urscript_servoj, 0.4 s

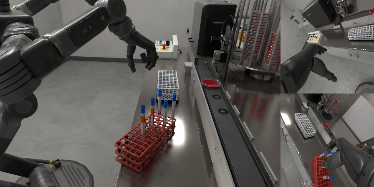R joints 95 110 -70 122 88 -74 26, 313 -490 259, 4 5 -100, 98 -20 3, 41, tips 15 19 125, 24 75 126, 6 75 125, -10 40 66, -22 39 59. L joints 117 15 -84 101 80 -95 85, 435 -28 332, 0 0 -100, -100 0 0, 96, tips 15 12 123, 21 -106 124, 4 -106 125, -13 -107 122, -28 -104 102. Torso joints 310. Camera -119 -1035 506, 55 70 -45, 79 -62 0
servoj([1.6645, 1.9285, -1.2232, 2.1285, 1.5399, -1.2872, 0.4466]) # right
rq_move(145) # right
set_thumb([0.015, 0.019, 0.125]) # right
set_index([0.024, 0.075, 0.126]) # right
set_middle([0.006, 0.075, 0.125]) # right
set_ring([-0.010, 0.040, 0.066]) # right
set_little([-0.022, 0.039, 0.059]) # right
servoj([2.0490, 0.2611, -1.4704, 1.7615, 1.3939, -1.6540, 1.4841]) # left
rq_move(0) # left
set_thumb([0.015, 0.012, 0.123]) # left
set_index([0.021, -0.106, 0.124]) # left
set_middle([0.004, -0.106, 0.125]) # left
set_ring([-0.013, -0.107, 0.122]) # left
set_little([-0.028, -0.104, 0.102]) # left
set_torso([0.310])

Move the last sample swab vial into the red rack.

halt
